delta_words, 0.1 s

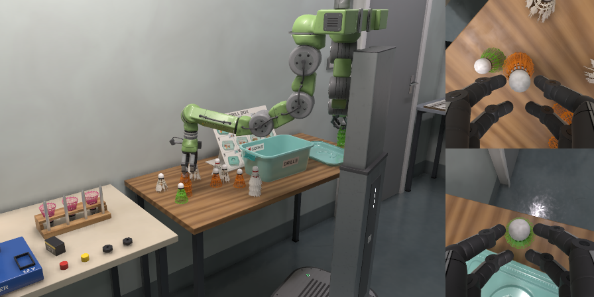R 699 648 2317, 28 88 38, 81 0 -58, 34, tips 18 -25 146, 18 25 146, -18 14 144, -18 -16 144. L -153 666 1677, -7 100 0, 10 0 99, 34, tips 19 25 147, 18 -25 147, -18 -16 144, -18 16 144. Base. Camera 791, 0 32 95, 100 1 0

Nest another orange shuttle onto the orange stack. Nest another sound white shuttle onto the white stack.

R right 0 open 8t500496500i500504500m500512502r500490502 L right 0 open 9t499504500i500496500m500489502r500512502 B500500500
